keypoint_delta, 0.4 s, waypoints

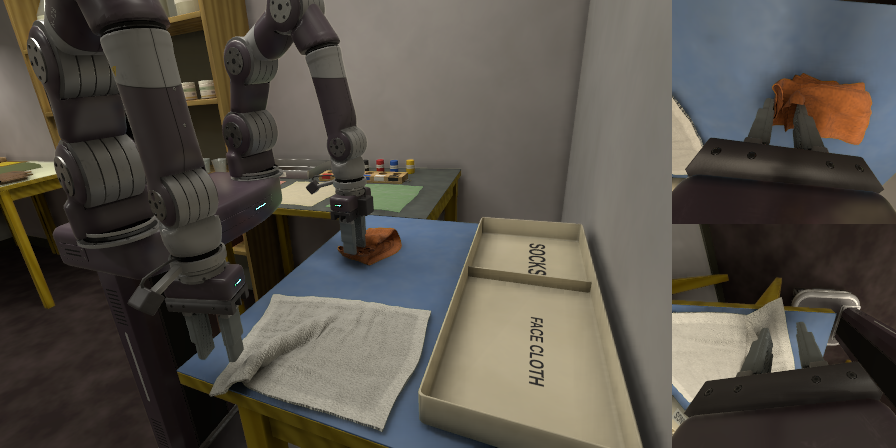R -195 338 440, 0 100 0, -98 0 21, 36. L 11 345 774, 0 100 0, 55 0 83, 30. Base. Camera 1188, -3 35 94, 100 9 0

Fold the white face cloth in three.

R500500500 L419484424519500485479499515 B500500500
